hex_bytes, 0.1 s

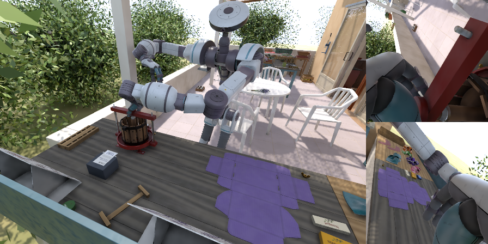R -170 342 1161, 19 95 -23, 62 -30 -73, 48, tips 21 24 153, 30 92 154, 6 93 155. L -305 489 970, -47 85 23, -43 1 -90, 54, tips 22 -21 153, 30 -96 154, 6 -95 155. Base. Camera 743, 2 49 87, 100 -4 0

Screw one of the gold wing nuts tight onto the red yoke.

8008008008008008009768008008008008008008008008008037FF7A980080080084D7FF80180E800800800800800800800800800
